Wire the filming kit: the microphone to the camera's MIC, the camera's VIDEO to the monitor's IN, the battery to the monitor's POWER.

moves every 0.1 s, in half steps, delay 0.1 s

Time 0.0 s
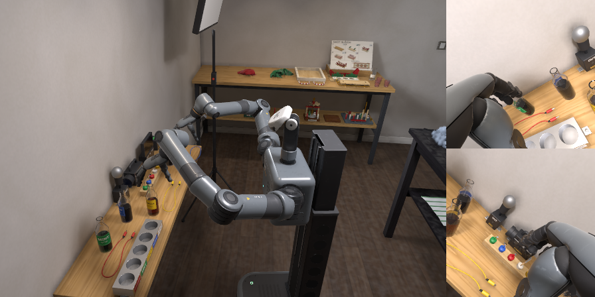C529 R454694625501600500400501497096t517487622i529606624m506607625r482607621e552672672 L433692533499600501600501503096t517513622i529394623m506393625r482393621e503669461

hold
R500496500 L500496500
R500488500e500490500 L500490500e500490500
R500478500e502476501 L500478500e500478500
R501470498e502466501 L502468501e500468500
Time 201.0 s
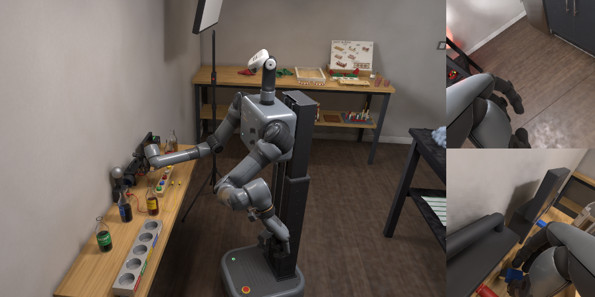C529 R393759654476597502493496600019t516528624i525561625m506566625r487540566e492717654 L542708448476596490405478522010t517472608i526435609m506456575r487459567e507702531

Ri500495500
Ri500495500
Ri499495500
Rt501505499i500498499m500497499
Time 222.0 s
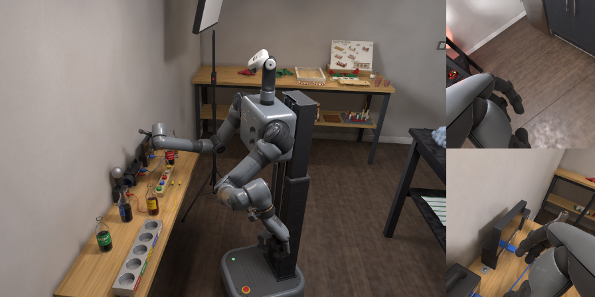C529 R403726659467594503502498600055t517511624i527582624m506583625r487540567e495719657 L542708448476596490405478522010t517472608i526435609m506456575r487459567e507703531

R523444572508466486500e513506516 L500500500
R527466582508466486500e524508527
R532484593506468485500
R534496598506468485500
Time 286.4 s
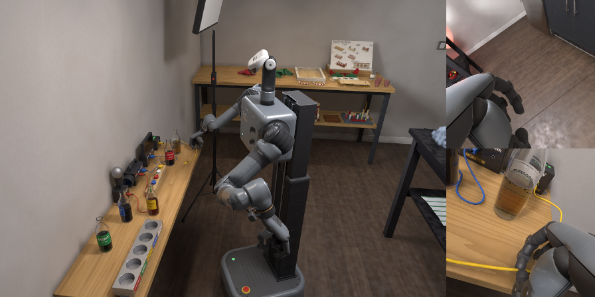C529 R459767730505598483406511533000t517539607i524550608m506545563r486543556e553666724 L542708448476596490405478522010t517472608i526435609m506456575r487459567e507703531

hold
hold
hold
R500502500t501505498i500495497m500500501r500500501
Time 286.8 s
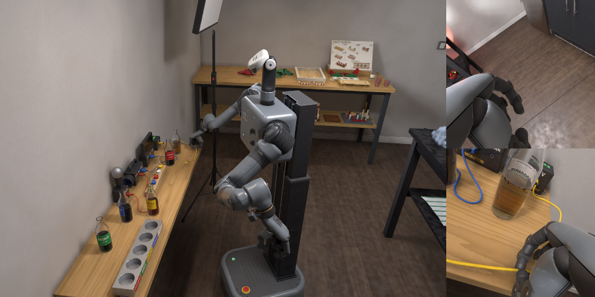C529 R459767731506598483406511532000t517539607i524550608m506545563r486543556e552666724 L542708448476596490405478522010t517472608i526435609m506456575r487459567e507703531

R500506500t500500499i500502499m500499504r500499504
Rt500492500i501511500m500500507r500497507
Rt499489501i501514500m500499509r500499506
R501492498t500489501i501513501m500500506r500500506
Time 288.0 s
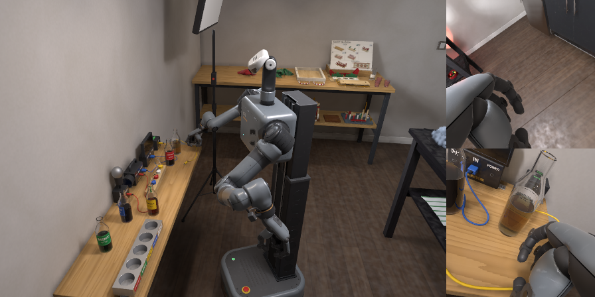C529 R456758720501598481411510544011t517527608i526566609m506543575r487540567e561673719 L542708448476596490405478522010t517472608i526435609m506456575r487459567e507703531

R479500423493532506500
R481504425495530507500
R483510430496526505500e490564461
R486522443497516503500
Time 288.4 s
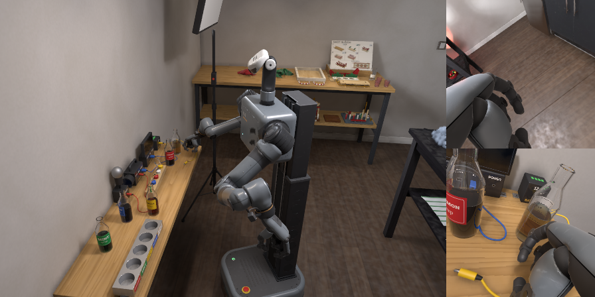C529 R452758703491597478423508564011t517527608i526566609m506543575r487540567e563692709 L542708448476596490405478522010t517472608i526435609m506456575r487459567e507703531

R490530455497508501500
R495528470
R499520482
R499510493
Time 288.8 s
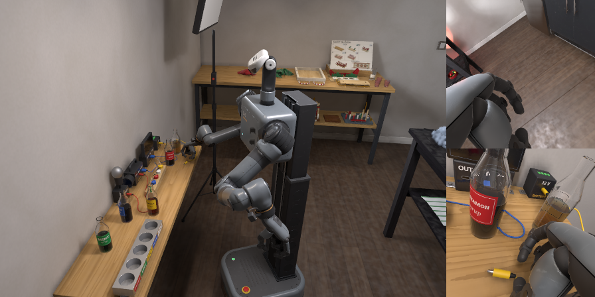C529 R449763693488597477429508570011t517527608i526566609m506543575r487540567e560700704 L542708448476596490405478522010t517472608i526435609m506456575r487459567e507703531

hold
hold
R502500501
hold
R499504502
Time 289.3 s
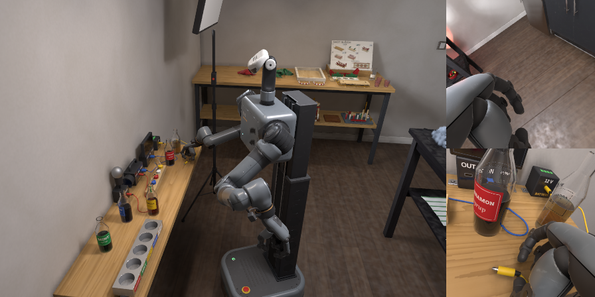C529 R449765692488597477429508570011t517527608i526566609m506543575r487540567e560701703 L542708448476596490405478522010t517472608i526435609m506456575r487459567e507703531

R497508503501498503500
R497510503
R499512502500498500500
R500512500
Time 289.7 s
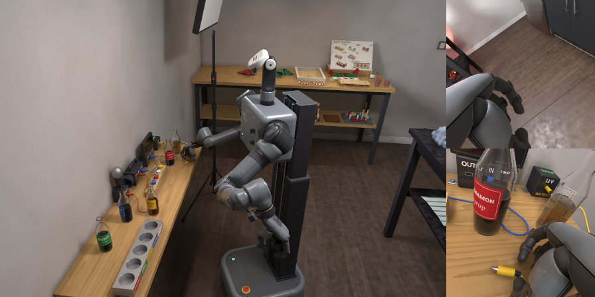C529 R449766692487597478428507569011t517527608i526566609m506543575r487540567e560702703 L542708448476596490405478522010t517472608i526435609m506456575r487459567e507703531

R500512500
R500510500
R500510500
R500510500
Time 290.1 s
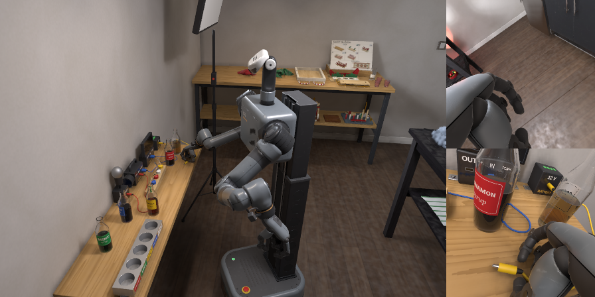C529 R449769693488597477428507569011t517527608i526566609m506543575r487540567e560702702 L542708448476596490405478522010t517472608i526435609m506456575r487459567e507703531

R500510500
R500510500
R500500500
Ri500500501
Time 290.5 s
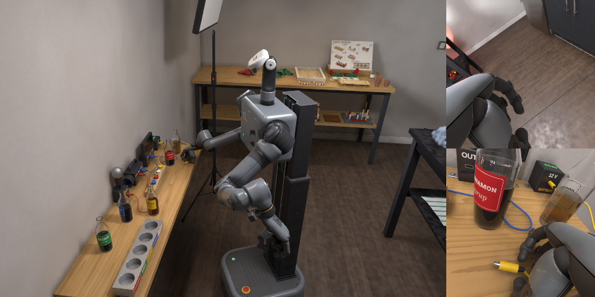C529 R449770693487597477428507569011t517527607i526565608m506543575r487540567e559703701 L542708448476596490405478522010t517472608i526435609m506456575r487459567e507703531

hold
hold
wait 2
Rt500502500i500498500
Rt500505500i499495500
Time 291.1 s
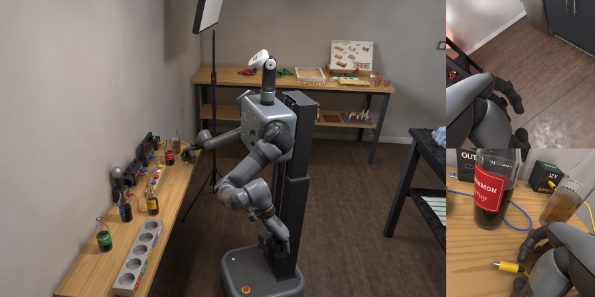C529 R449770693488597477428507569011t517527608i526565609m506543575r487540567e559703702 L542708448476596490405478522010t517472608i526435609m506456575r487459567e507703531

hold
Ri499495500
Ri499495500
R500502500t500501500i499495500
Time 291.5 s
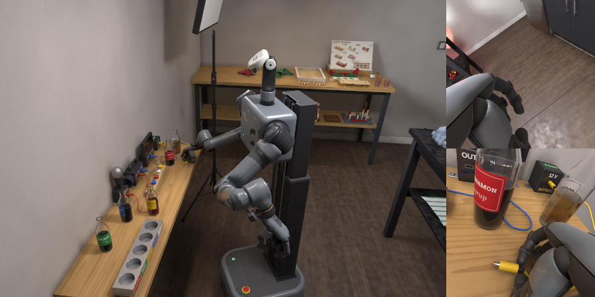C529 R449770693488597477428507569003t517532608i525559609m506543575r487540567e559703702 L542708448476596490405478522010t517472608i526435609m506456575r487459567e507703531

Rt500502500i499495500
Rt500503500i499495500
Rt500504500i499495500
R500504500t500499500i500499500
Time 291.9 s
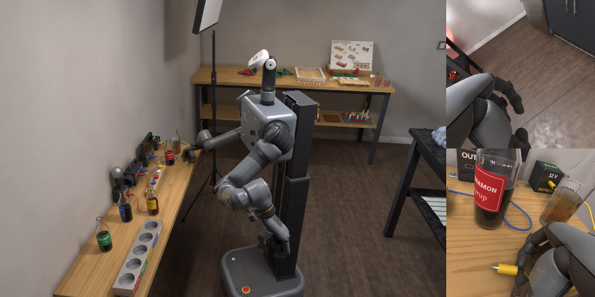C529 R449770692488597477428507569000t517533607i524553609m506543575r487540567e559703702 L542708448476596490405478522010t517472608i526435609m506456575r487459567e507703531

Rt501503499i500497498m500500499
Rt501506498i500495497m500500497r500500497
R500502500t501508497i499493496
Rm500500497r500500497
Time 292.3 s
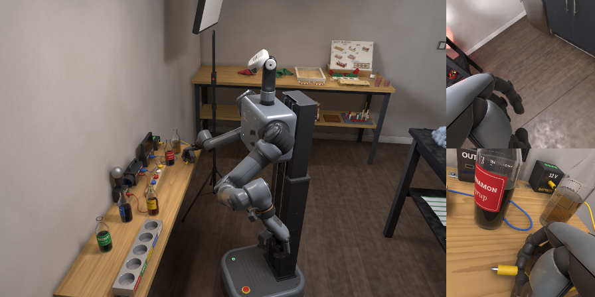C529 R449770692488597477428507569000t517534607i524552609m506543573r487540565e559703701 L542708448476596490405478522010t517472608i526435609m506456575r487459567e507703531

Rm500500497r500500497
Rt501506498m500500497r500500497
Rt501507498m500500497r500500497
Rm500500497r500500497
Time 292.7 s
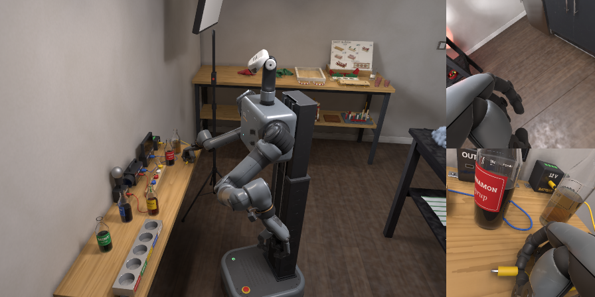C529 R449770692488597477428507569000t517535607i524552608m506544569r487540561e559703701 L542708448476596490405478522010t517472608i526435609m506456575r487459567e507703531

R500494500m500500497
R502486501m500500497r500501498
R500478500t502505498i500495497m500500497r500501498
R500474500t502503499i500497498m500501498r500501499
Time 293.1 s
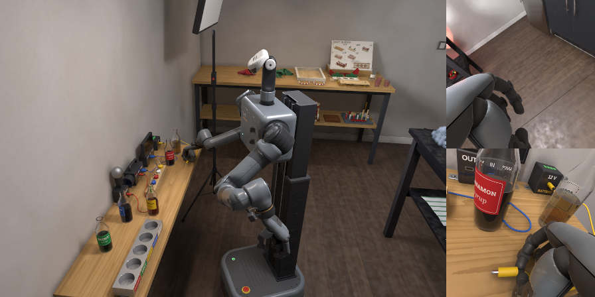C529 R449769692488597477428507569000t516535607i524552609m506544566r487541558e560703702 L542708448476596490405478522010t517472608i526435609m506456575r487459567e507703531

R500474500m500501500r500501500
R500478500t501503499
R500486500m500500502r500501501
hold
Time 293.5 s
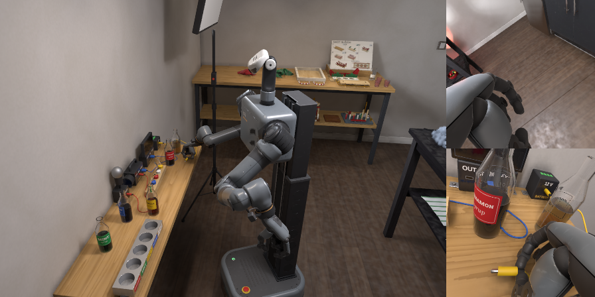C529 R449763692488597477428507569000t517535607i524552609m506545565r487542558e560701703 L542708448476596490405478522010t517472608i526435609m506456575r487459567e507703531

hold
R499494502497502497500
R499484504494508493500
R499472504490514487500
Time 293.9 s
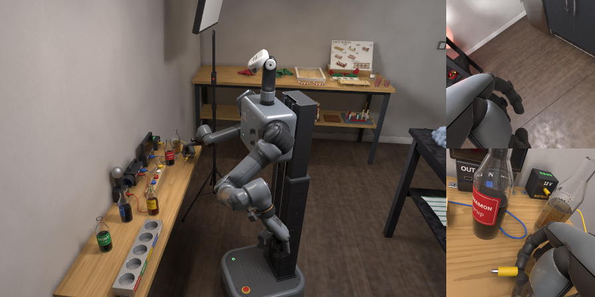C529 R449762693489596476429509570000t516535607i524552609m506544566r487542559e560701704 L542708448476596490405478522010t517472608i526435609m506456575r487459567e507703531

R500466504489518480500
R500460506486520477500e466494521
R500456506484522476500t501504499i499495498
R498454506484522476500t501505498i499494497m500500499r500500499
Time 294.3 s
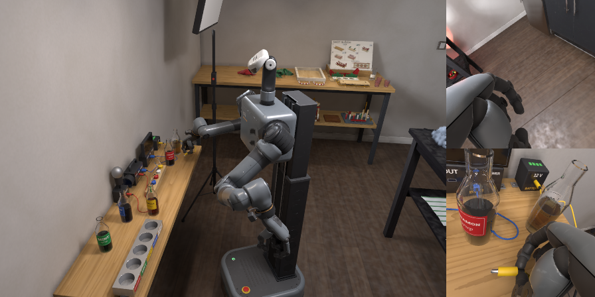C529 R449754693498595467442526577000t516535607i524552609m506544566r487542559e555700707 L542708448476596490405478522010t517472608i526435609m506456575r487459567e507703531

R495452507485524479500t502506498m500500498
R491446507486526481500t502507497i500493496r500500498
R484438507489528485500m500501498
R475432507490532487500t502507497r500501499e441504506
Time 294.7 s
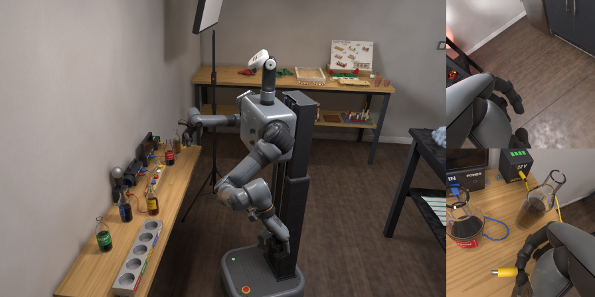C529 R448743694505590456463542583000t516535607i524552609m506544564r487542557e546702708 L542708448476596490405478522010t517472608i526435609m506456575r487459567e507703531

R470428510491534490500e439488516
R468432509494534493500e445468530
R469440507495534496500e452458533
R472458506494534498500e464462526
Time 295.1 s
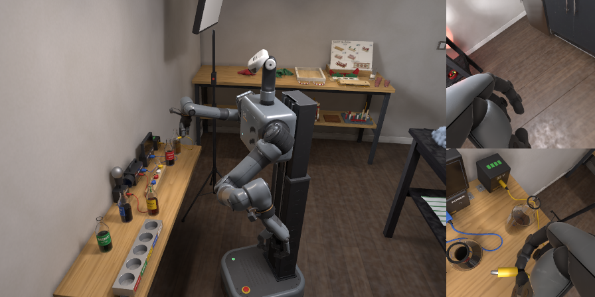C529 R441728696498587451488548587000t516535607i524552609m506545563r486543557e533699712 L542708448476596490405478522010t517472608i526435609m506456575r487459567e507703531

R474478505496536499500e473470519
R475492503497536501500e479474515
R477498504499534502500e481476514
R477500504499536502500e482476512
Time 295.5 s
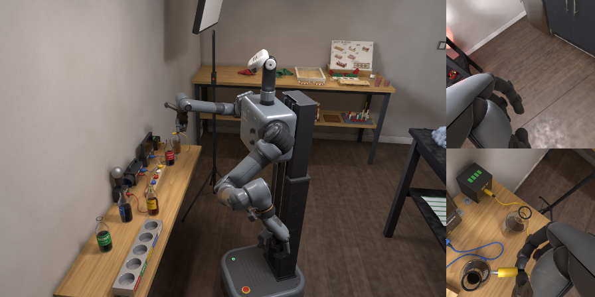C529 R435723697484586451512551585000t516535607i524552609m506545563r486543557e526692716 L542708448476596490405478522010t517472608i526435609m506456575r487459567e507703531

R476500501499536504500t502504499i500496498e480474511
R476500501499536504500t501503499m500499501r500499501e480470511
R478500502499536502500m500499502r500499502e479476509
R478500502499534502500e478492500
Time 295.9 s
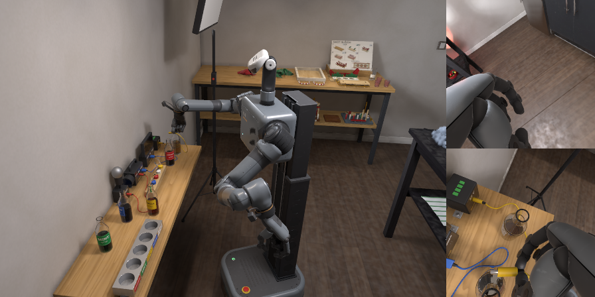C529 R429723697470585457533551579000t516535608i524552609m506545564r486543557e522686719 L542708448476596490405478522010t517472608i526435609m506456575r487459567e507703531

R478500502499530502500m500500502e478502495
R485500500499524502500
R491500501501516503500
R496500500
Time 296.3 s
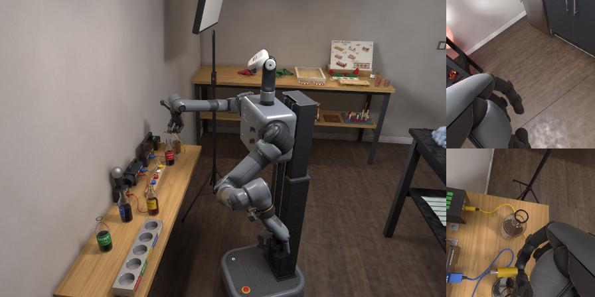C529 R424723698460585464548552570000t516535608i524552609m506544566r487542558e517685719 L542708448476596490405478522010t517472608i526435609m506456575r487459567e507703531

R500500500500502500500
hold
hold
R485500500
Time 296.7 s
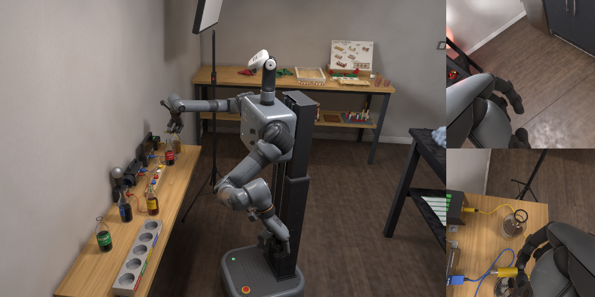C529 R424724698459585465550552569000t516535608i524552609m506545566r487542558e517685718 L542708448476596490405478522010t517472608i526435609m506456575r487459567e507703531

R469500502498502499500
R450502501
R439506501496502499500
R438512503t502505498r500500501
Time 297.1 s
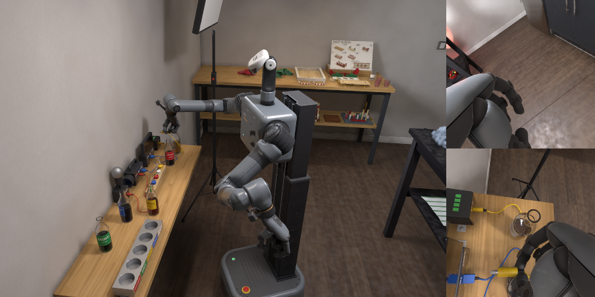C529 R416724698460584465551553568000t516535608i524552609m506545566r487542558e511685717 L542708448476596490405478522010t517472608i526435609m506456575r487459567e507703531

R448520505498500499500i500495497
R465538505t502506498i500494497m500500499r500500499
R480554507500502500500t502507497i500494496m500500498
R489562506i500493496r500501498
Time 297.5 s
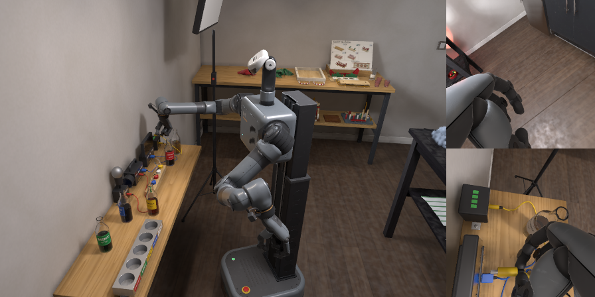C529 R406731699461584463552553567000t517535608i524552609m506545566r487542558e501685713 L542708448476596490405478522010t517472608i526435609m506456575r487459567e507703531

R491562505t502508496m500500498e499512491
R497560503t502508497
R499556504t502507497r500500499
R499554502
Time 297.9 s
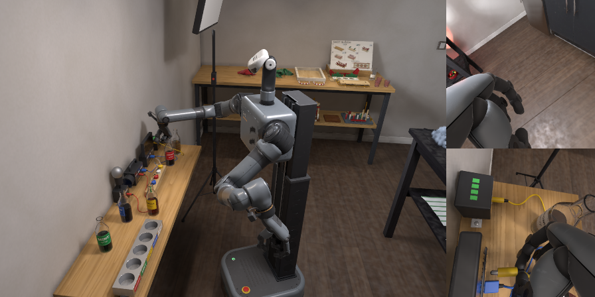C529 R405744700461584464552553567000t516535607i524551609m506545564r486543557e500689710 L542708448476596490405478522010t517472608i526435609m506456575r487459567e507702531

R499552502t501504499i499496498
R499546504m500500501r500499501
R499540504m500500502r500499502
R500534506
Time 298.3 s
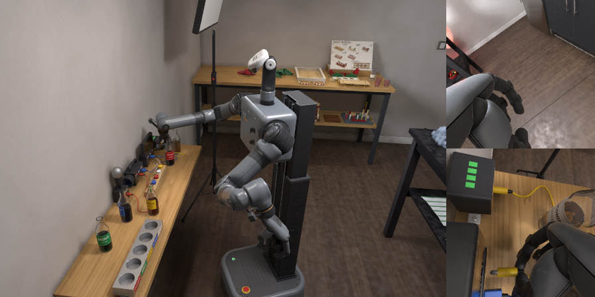C529 R404755701461584464552553567000t516535608i524552610m506544564r486542557e500693707 L542708448476596490405478522010t517472608i526435609m506456575r487459567e507703531

R500532506m500500502r500500502
R499526504
R499518504
hold
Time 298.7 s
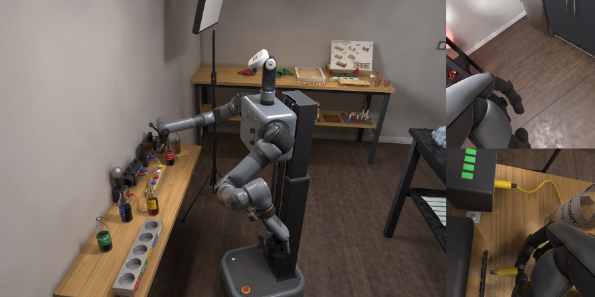C529 R404762702460584464552553567000t516535608i524552610m506544566r487542559e499695706 L542708448476596490405478522010t517472608i526435609m506456575r487459567e507703531

hold
hold
hold
R499500502
R497498503
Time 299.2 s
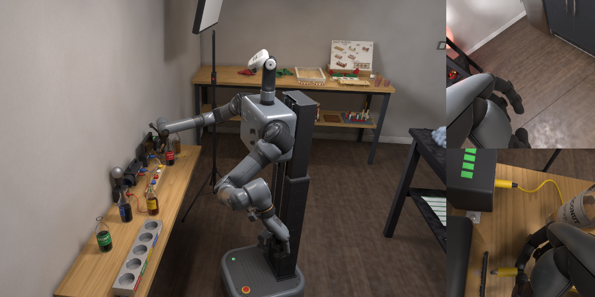C529 R404762702460584464552553567000t516535608i524552610m506544566r487542559e499695705 L542708448476596490405478522010t517472608i526435609m506456575r487459567e507703531

R494498500
R494498500
R494500500
R494500500
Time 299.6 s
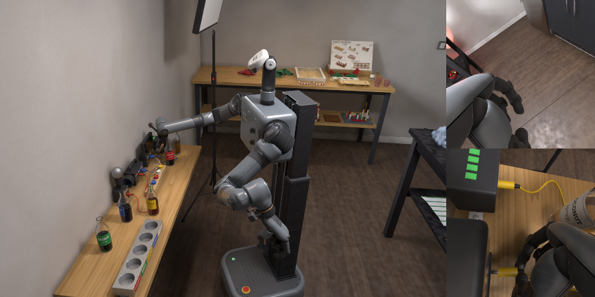C529 R403762703460584464552553567000t516535608i524552610m506544566r487542559e498695705 L542708448476596490405478522010t517472608i526435609m506456575r487459567e507703531

Rt502505498
Ri500494497r500500499
Rt502506497i499494496m500500499
Rt502507497i499493496m500500498r500500498
hold
Rt502508496i499492495m500500498
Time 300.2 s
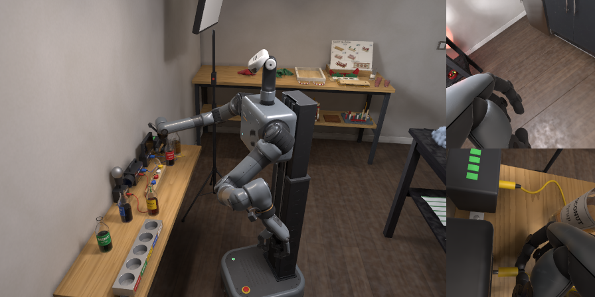C529 R402762703460584464552553567000t516535608i524552609m506545565r487542558e497695704 L542708448476596490405478522010t517472608i526435609m506456575r487459567e507703531

R496498500t502509496i499491494r500501499
R494498500t503510496i499490494
R492498499
R490498498
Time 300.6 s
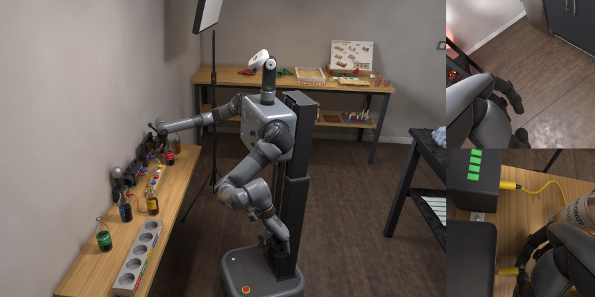C529 R402762703460584464552553567000t515536607i524551609m506545564r486543557e497695704 L542708448476596490405478522010t517472608i526435609m506456575r487459567e507703531

R488498497
hold
R490498498
hold
R490498498
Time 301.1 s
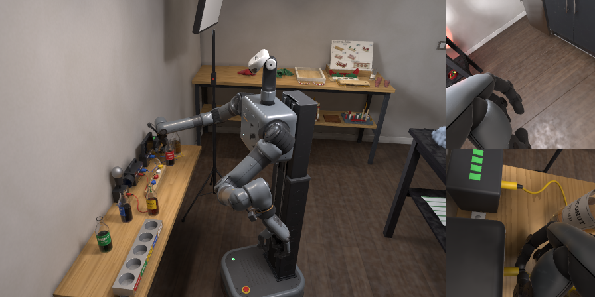C529 R402762703461585464553553567000t515536607i524552609m506545564r486543557e496695704 L542708448475596490405478522010t517472608i526435609m506456575r487459567e507703531

hold
hold
R486496498t504511495i499488493
R484496498t504512494i499487492
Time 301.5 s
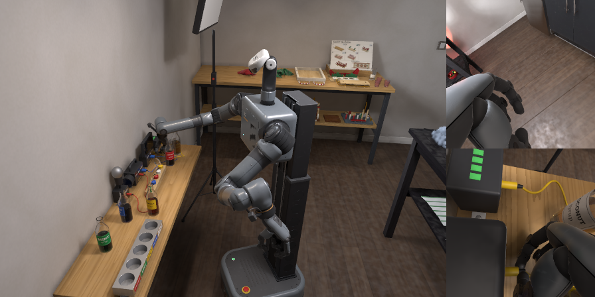C529 R402762703461585464553553567000t515537607i524552609m506545564r486543557e496695704 L542708448475596490405478522010t517472608i526435609m506456575r487459567e507703531

R482496497t504512494i499487491
R480496496t504512494
R480496496
R480496496
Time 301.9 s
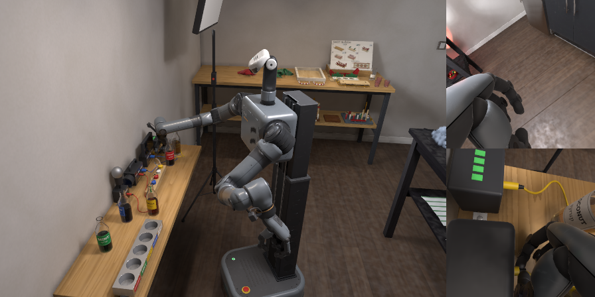C529 R400762703460584464553553566000t515537607i524552609m506545564r486543557e495695703 L542707448475596490405478522010t517472608i526435609m506456575r487459567e507703531

hold
hold
hold
hold
R490496498
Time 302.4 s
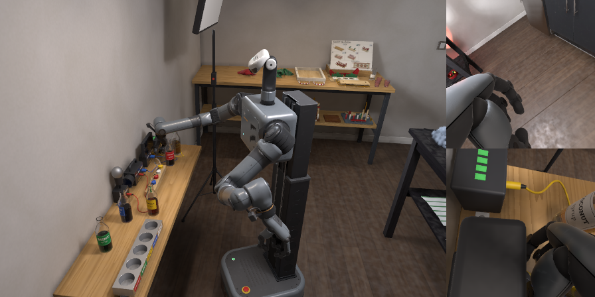C529 R400762703461585464553553566000t515538607i524552609m506545563r486543557e494695702 L542707448475596490405478522010t517472608i526435609m506456575r487459567e507703531

R496496500t504510495i499488493
R500498500
R504500501t504509496i499489494
R504500501
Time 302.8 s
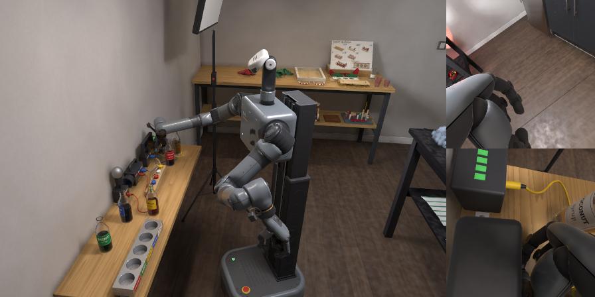C529 R400762703460584464552553567000t515537607i524552609m506545563r486543557e495695703 L542708448476596490405478522010t517472608i526435609m506456575r487459567e507703531

R504500501t503509496
R504500501t503508496i499491494 L498500499
Rt502505498i499493496
R504500501t503506497
Rt503508497i500492495
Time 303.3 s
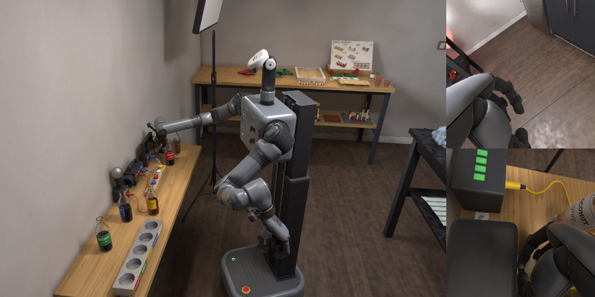C529 R401762703460584464552553567000t516536608i524551609m506545563r486543557e496695703 L542708448476596490405478522010t517472608i526435609m506456575r487459567e507702531

Rt502509496i499491495
Rt502510495i499491494
R502500501
L502500501
R503498499t503510496 L504500501
R501498498t503506497i500496496m500500502r500499502
